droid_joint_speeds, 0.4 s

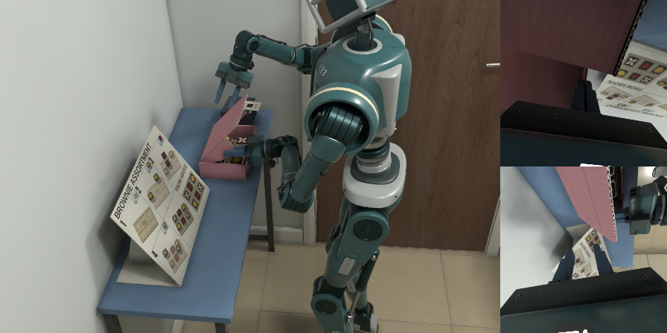R joints 45 34 -36 117 60 -93 -35, 471 -109 273, 33 40 -85, -94 7 -33, 36. L joints 22 -3 -77 77 -62 -82 96, 458 -60 108, 98 14 -14, -14 99 -4, 2. Torso joints 493. Base. Camera -104 1393 1273, 25 -74 -62, -96 -27 -6

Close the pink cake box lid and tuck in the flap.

[-0.24, 0.08, -0.06, 0.00, -0.01, 0.43, -0.60, 0.68, 0.00, 0.00, 0.00, 0.00, 0.00, 0.00, 0.00, 1.00, 0.000, 0.000, 0.000, 0.000]
